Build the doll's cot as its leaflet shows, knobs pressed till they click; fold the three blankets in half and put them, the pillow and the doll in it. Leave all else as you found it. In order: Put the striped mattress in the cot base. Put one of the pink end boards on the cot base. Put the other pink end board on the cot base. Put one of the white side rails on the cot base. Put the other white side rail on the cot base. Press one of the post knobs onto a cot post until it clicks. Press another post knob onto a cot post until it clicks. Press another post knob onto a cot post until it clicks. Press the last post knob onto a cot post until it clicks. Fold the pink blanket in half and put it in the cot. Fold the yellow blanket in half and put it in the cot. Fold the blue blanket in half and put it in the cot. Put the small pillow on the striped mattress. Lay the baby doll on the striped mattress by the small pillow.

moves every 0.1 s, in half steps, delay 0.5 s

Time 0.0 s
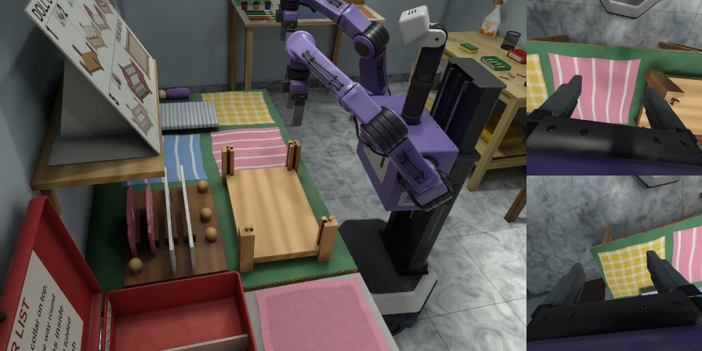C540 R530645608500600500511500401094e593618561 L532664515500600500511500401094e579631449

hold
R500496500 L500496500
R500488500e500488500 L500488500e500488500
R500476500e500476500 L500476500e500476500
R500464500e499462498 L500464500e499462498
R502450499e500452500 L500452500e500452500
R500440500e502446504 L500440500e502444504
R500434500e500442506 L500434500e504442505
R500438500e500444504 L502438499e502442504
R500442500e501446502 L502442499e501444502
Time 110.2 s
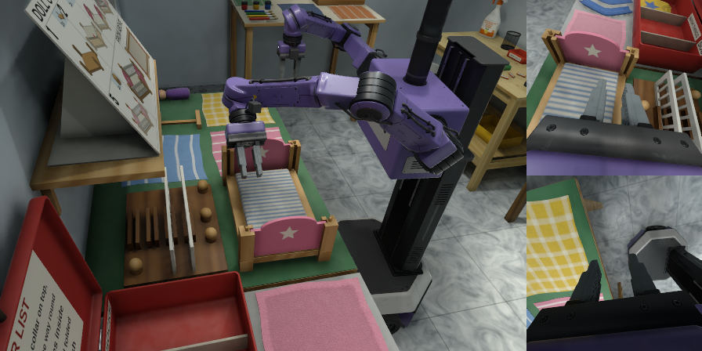C540 R534670602500600500598500520043e595646651 L502655433519557420403500477026e566604444

hold
hold
B506500500
B520500500
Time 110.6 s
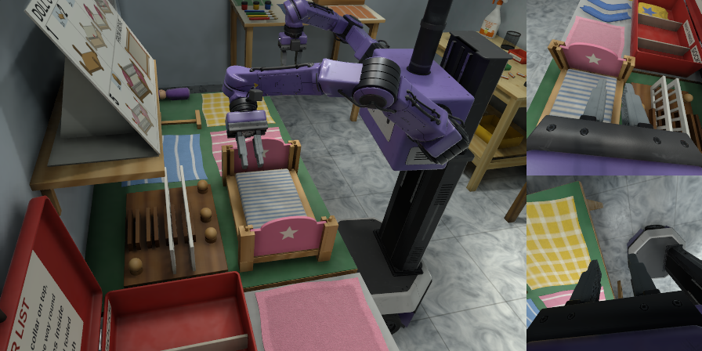C540 R535665602500600500598500520043e595641651 L502650433519557420403500477026e566599444

B536500499
B546500499
B547500498
B539500499
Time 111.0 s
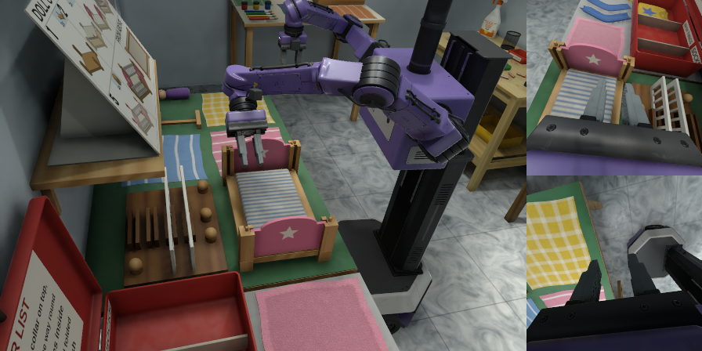C540 R534664602500600500598500520043e594641651 L501650433518557420403500477026e565599444

B524500499
hold
hold
hold
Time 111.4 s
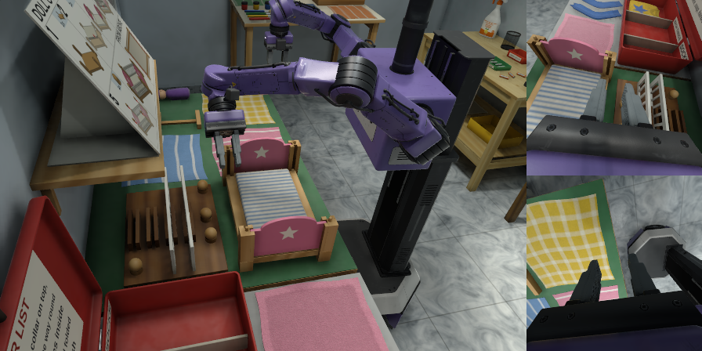C540 R513665600501600500598499520043e577641649 L480651431519557420403501478026e548599442

hold
hold
hold
hold
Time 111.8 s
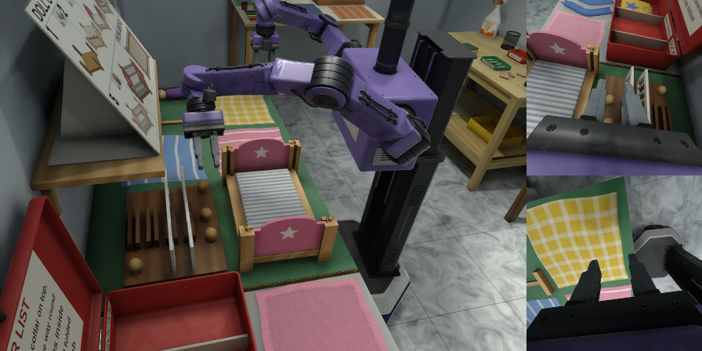C540 R511665600500600500598500520043e571641649 L477650431518557420403500478026e541599441

hold
hold
hold
L495508498
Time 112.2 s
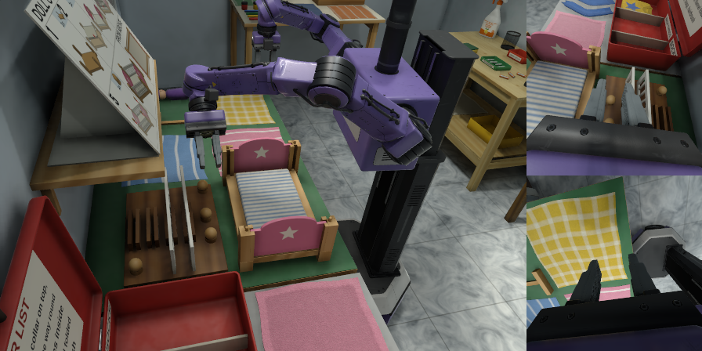C540 R511665600500600500598500520043e571641649 L477650431518557420403500478026e542599441

L490516496
L480528493
L471538493
L461548490
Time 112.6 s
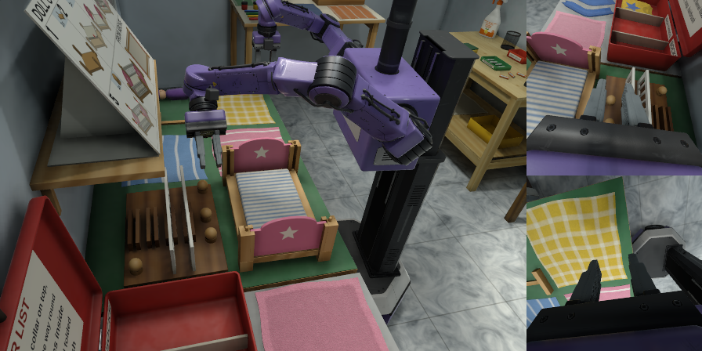C540 R511665600500600500598500520043e571641649 L477650431518557420403500478026e542599441

L456556488
L455560486
L458560487
L463556490
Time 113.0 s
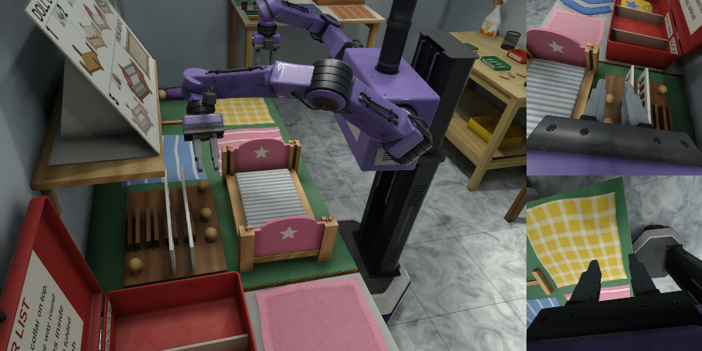C540 R511665600500600500598500520043e571641649 L474654430518557420403500478026e539602442

L466550492
L474540496
L480532498
L486522497
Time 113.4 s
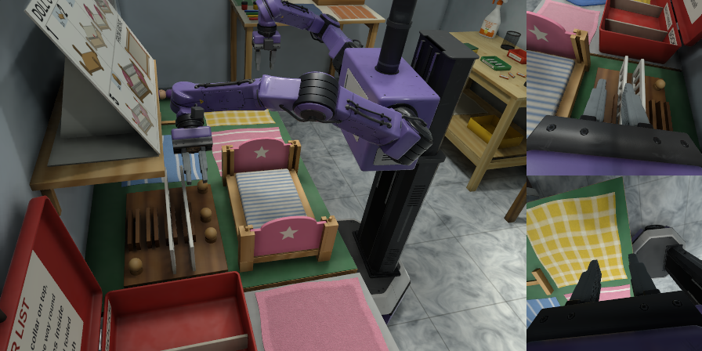C540 R511665600500600500598500520043e571641649 L467664428519557420403501477026e533611444

L490516498
hold
L498506501
hold
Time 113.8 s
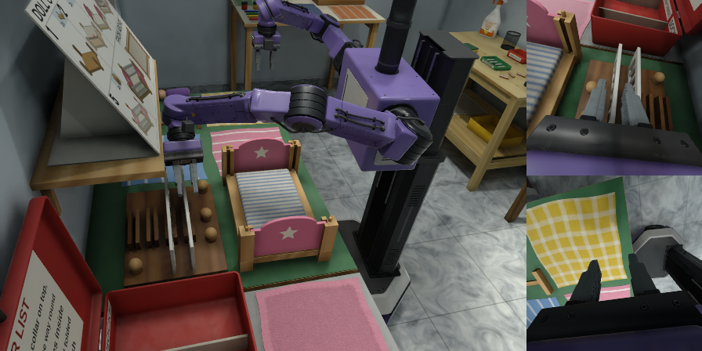C540 R511665600500600500598500520043e571641649 L462671427519557420403500477026e530619446

L500500500
hold
hold
L500500500500498500500
